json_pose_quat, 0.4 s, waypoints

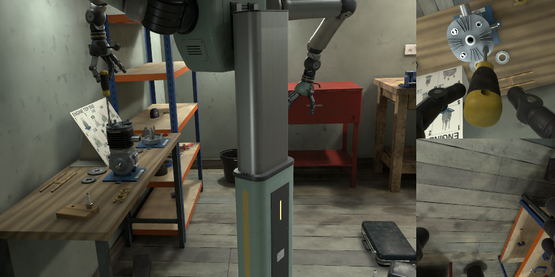R 94 -634 202, 26 5 -96, 62 76 21, 117, tips 0 -68 145, 23 67 147, 0 67 147, -23 67 147. L 561 125 438, 0 -1 -100, -22 97 -1, 42, tips 0 31 145, 23 -103 129, 0 -28 147, -23 -103 129. Base. Camera -784 1034 596, 64 -72 -27, -76 -65 -5
{"right": {"position": [0.094, -0.634, 0.202], "rotation": [0.117, 0.340, 0.931, 0.070], "gripper": 0.117, "thumb": [0.000, -0.068, 0.145], "index": [0.023, 0.067, 0.147], "middle": [0.000, 0.067, 0.147], "ring": [-0.023, 0.067, 0.147]}, "left": {"position": [0.561, 0.125, 0.438], "rotation": [0.001, 0.112, -0.994, 0.007], "gripper": 0.042, "thumb": [0.000, 0.031, 0.145], "index": [0.023, -0.103, 0.129], "middle": [0.000, -0.028, 0.147], "ring": [-0.023, -0.103, 0.129]}, "base": [0.000, 0.000, 0.000]}

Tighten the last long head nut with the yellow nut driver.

{"right": {"gripper": 0.118, "thumb": [0.000, -0.069, 0.145], "index": [0.023, 0.066, 0.147], "ring": [-0.023, 0.066, 0.147]}, "left": {"position": [0.560, 0.124, 0.439], "rotation": [0.002, 0.102, -0.995, 0.006], "gripper": 0.015, "thumb": [0.000, 0.024, 0.145], "middle": [0.000, -0.019, 0.147], "ring": [-0.023, -0.103, 0.128]}}
